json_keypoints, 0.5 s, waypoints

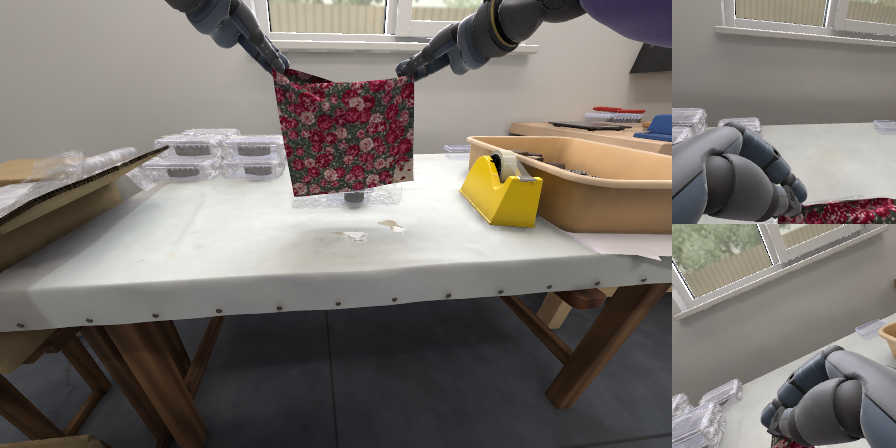R 714 -168 1021, 46 76 -46, 85 -52 -1, 0, tips 18 40 106, 26 41 107, 7 41 107. L 721 38 1030, 10 -68 -72, -99 -14 -1, 0, tips 16 -37 106, 26 -42 107, 7 -42 107. Head -6 27. Camera 263 -9 989, 88 -9 -47, -10 -100 0
{"right": {"points": [659.3, -259.4, 1075.7, 705.8, -162.9, 1020.7, 722.9, -173.3, 1020.5], "thumb": [18.0, 40.3, 105.5], "index": [26.3, 41.2, 107.2], "middle": [7.2, 41.2, 107.2]}, "left": {"points": [708.5, 120.2, 1116.6, 710.8, 36.7, 1029.9, 730.6, 39.5, 1030.1], "thumb": [16.4, -37.3, 106.4], "index": [26.3, -41.6, 107.4], "middle": [7.2, -41.6, 107.4]}, "head": [-0.098, 0.480]}

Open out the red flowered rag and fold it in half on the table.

{"right": {"points": [659.3, -259.5, 1075.7, 705.8, -163.0, 1020.7, 722.9, -173.4, 1020.6], "thumb": [21.8, 72.4, 86.2], "index": [26.3, 18.5, 90.9], "middle": [7.2, 27.6, 98.9]}, "left": {"points": [708.5, 120.4, 1116.6, 710.9, 36.8, 1029.9, 730.7, 39.6, 1030.1], "thumb": [22.1, -73.7, 86.2], "index": [26.3, -18.1, 91.0], "middle": [7.2, -27.1, 99.0]}}
